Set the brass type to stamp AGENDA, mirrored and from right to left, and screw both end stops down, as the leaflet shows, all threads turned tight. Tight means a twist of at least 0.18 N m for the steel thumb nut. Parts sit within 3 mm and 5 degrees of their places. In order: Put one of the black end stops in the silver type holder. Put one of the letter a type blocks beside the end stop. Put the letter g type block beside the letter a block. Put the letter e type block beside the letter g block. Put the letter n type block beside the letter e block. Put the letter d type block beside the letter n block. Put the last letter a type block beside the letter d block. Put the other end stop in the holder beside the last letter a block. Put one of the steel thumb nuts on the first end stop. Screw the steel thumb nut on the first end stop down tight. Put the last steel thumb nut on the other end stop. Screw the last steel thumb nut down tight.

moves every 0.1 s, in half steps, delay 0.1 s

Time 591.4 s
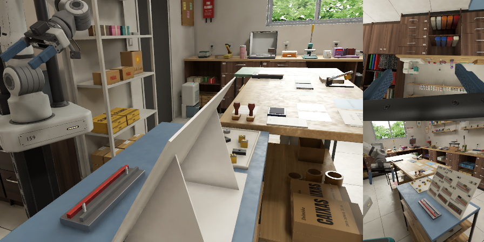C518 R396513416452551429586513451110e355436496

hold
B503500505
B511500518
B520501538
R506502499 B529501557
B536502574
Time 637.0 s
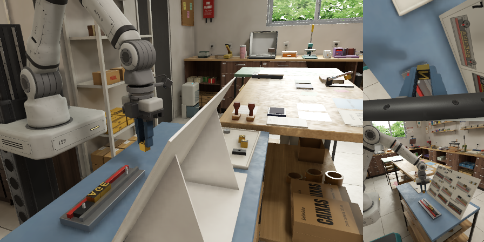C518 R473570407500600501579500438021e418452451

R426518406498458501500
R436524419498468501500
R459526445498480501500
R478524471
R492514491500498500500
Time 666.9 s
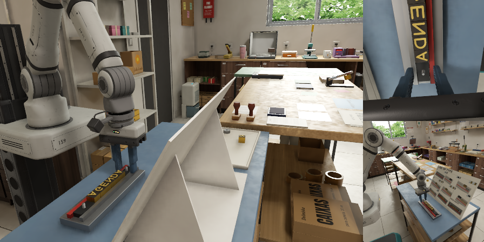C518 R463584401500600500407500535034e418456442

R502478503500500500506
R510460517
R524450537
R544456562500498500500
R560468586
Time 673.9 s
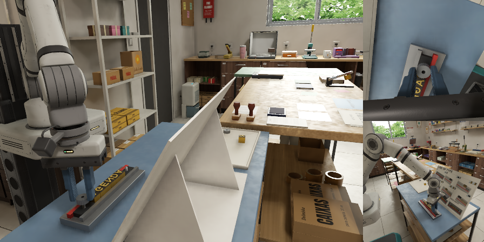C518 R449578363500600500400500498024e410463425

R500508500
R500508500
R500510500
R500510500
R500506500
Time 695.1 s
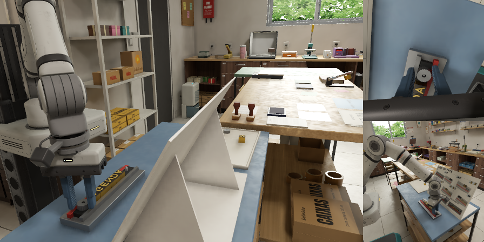C518 R449582362500600500400500490030e411466422

R500500500500478500500
R496500500500566500500
R496500500500612500500
R494500501500622500500
R495500503500622500497
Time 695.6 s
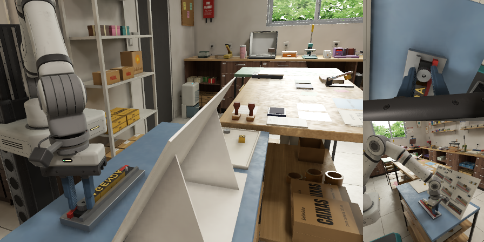C518 R449582362500600500400500503025e411466422

R496500505502622499500
R498500504502622499500
R499498505500604500505
R501498502500522500500
R503500498500434500500
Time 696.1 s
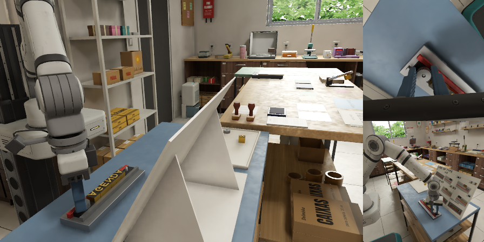C518 R447582362500600500458500591029e411465423

R504500495500388500500
R505500497500378500500
R503500498500378500500
R504500500500380500500
R504500500500380500500
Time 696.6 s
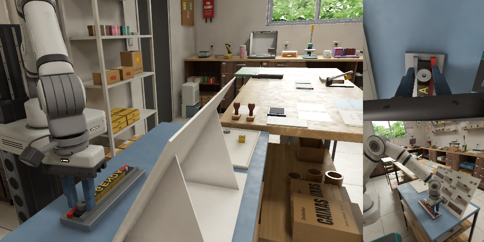C518 R449582362500600500401500512030e411466422

R505498501500394500493
R500498500500478500500
R497500499500568500500
R495500499500612500500
R496500500500620500500
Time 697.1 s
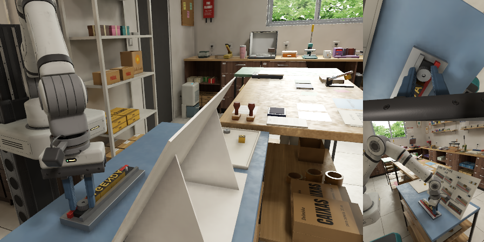C518 R449582362500600500400500493025e411466422

R496500500500622500497
R497500502500622500500
R498498504500622500500
R498498504500606500505
R500498500500524500500
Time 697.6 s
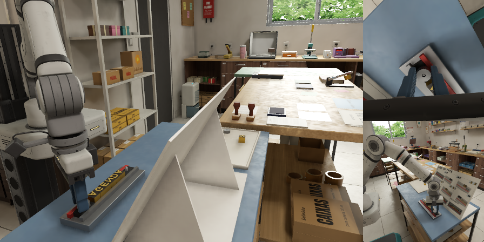C518 R448582362500600500449500586025e411465423

R501500497500438500500
R502502496500394500500
R503500498500384500500
R504498500500384500500
R504500500500386500500
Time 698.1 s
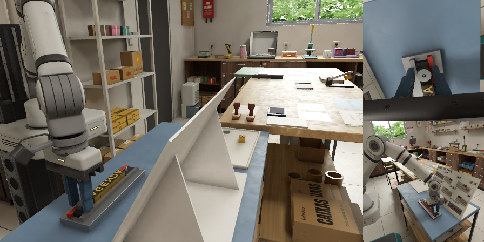C518 R448582362500600500408500538030e411465422

R506500499500386500500
R505500501500392500500
R503500501500430500500
hold
hold
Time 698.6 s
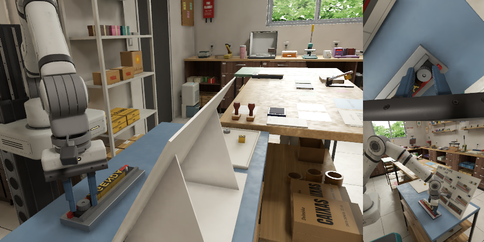C518 R449582362500600500410500457030e412466422

hold
R497498499500548500493
R496500500500594500500
R494500501500614500500
R494500501500614500500
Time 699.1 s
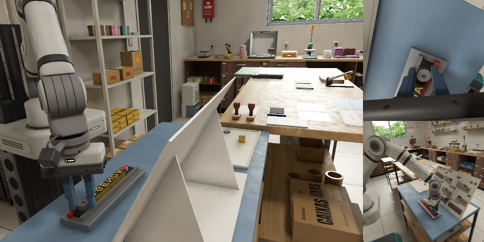C518 R449582362500600500400500500025e411466422

R495500503500614500500
R495500503500616500500
R498498504500616500500
R498498504500600500505
R500500500500518500500
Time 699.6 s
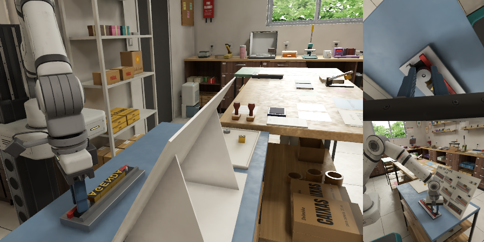C518 R448582362500600500442500581025e411465423

R503500498500432500500
R503500498500388500500
R503500498500378500500
R503500498500378500500
R506500499500380500500
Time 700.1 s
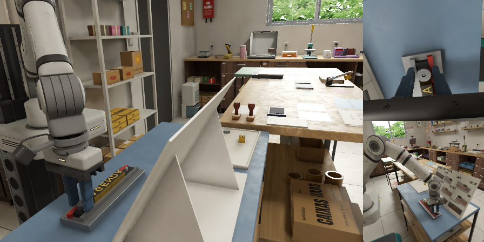C518 R448582362500600500406500534030e411465423

R507498500500380500500
R505498501500394500493
R500500500500476500500
R496500498500568500500
R496500500500614500500
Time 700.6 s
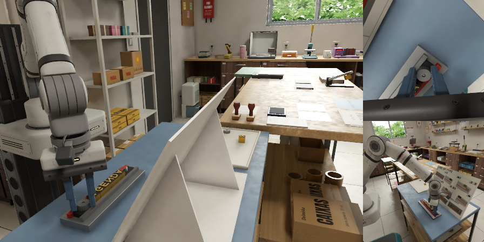C518 R449582362500600500407500464025e412466422

R496500500500622500500
R495500503500620500500
R495500503500620500500
R496500505500622500500
R498500504500606500505
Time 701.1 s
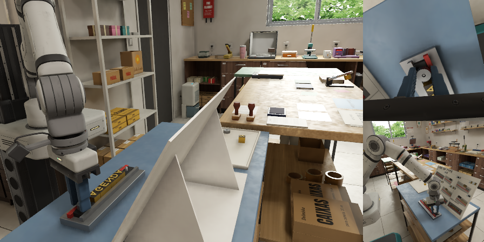C518 R448582362500600500424500565025e411465423

R500500500500522500500
R503500498500432500500
R503500498500388500500
R503500498500380500500
R503500498500380500500
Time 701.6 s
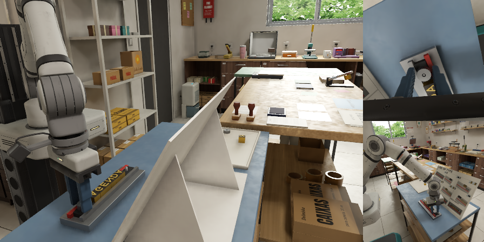C518 R448582362500600500416500554030e411465423

R505500497500378500500
R506500499500378500500
R505500501500396500493
R501498502500478500500
R496498500500568500500
